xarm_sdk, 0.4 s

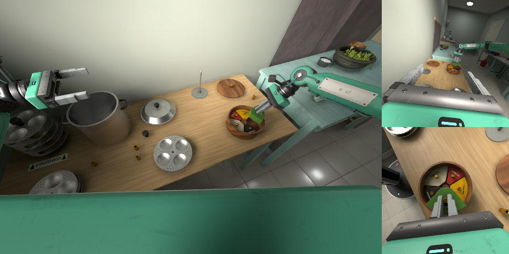R 570 -345 124, -2 48 -88, 100 1 -1, 12. L 488 316 363, 37 -92 -7, -93 -37 -1, 110. Camera 126 -2 638, 57 -1 -82, -3 -100 0
right.set_servo_cartesian([570.2, -345.1, 124.0, -179.2, -28.5, 90.4])
right.set_gripper_position(91)
left.set_servo_cartesian([487.7, 316.4, 362.7, -171.5, -85.9, -76.5])
left.set_gripper_position(850)

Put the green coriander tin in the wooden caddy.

right.set_servo_cartesian([565.6, -352.2, 119.2, -179.2, -28.6, 98.2])
right.set_gripper_position(4)
left.set_servo_cartesian([487.5, 316.6, 362.8, -170.7, -85.9, -77.3])
